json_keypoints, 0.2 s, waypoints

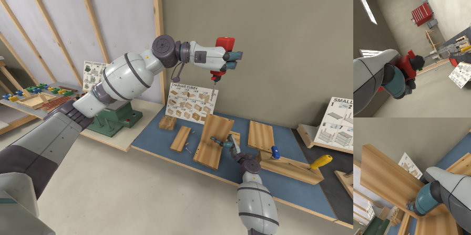R 781 0 874, 10 99 -2, 99 -10 7, 11, tips 23 39 153, 26 71 154, 5 71 153. L 699 3 1351, 70 -71 -4, 70 70 -11, 0, tips 13 -55 141, 27 -38 131, 8 -43 97. Base. Head 22 38. Camera 201 34 1447, 73 29 -62, 37 -93 0
{"right": {"points": [769.0, -119.7, 876.1, 765.5, 1.2, 873.2, 796.3, -1.8, 875.3], "thumb": [23.1, 39.3, 153.3], "index": [26.1, 70.9, 154.2], "middle": [5.0, 70.7, 153.1]}, "left": {"points": [614.7, 88.0, 1355.8, 706.2, 9.9, 1349.8, 692.1, -4.2, 1352.0], "thumb": [13.4, -55.4, 141.0], "index": [27.4, -38.4, 131.1], "middle": [7.6, -42.9, 96.7]}, "base": [0.0, 0.0, 0.000], "head": [0.378, 0.666]}

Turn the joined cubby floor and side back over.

{"right": {"points": [768.0, -120.8, 877.5, 771.0, -0.5, 875.2, 790.8, -2.6, 876.6], "thumb": [25.1, 76.3, 137.3], "index": [29.1, 44.2, 141.7], "middle": [6.4, 57.4, 146.9]}, "left": {"points": [613.8, 86.0, 1357.6, 705.2, 7.9, 1350.6, 691.2, -6.2, 1352.8], "thumb": [17.9, -76.1, 132.1], "index": [26.8, -34.6, 127.8], "middle": [8.5, -38.5, 92.6]}, "base": [-0.1, -0.1, 0.000]}
